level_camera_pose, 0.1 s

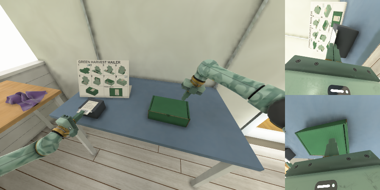R 259 393 452, -25 97 7, 92 26 -28, 0. L -365 446 378, 26 8 96, -1 100 -8, 0. Base. Head 0 39. Camera 525, 0 63 78, 100 0 0
R565598363475597507592526472000 L409612345526508596499600492000 B500500500 E500500

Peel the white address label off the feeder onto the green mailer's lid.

L409611345526508596499600492000 E501500
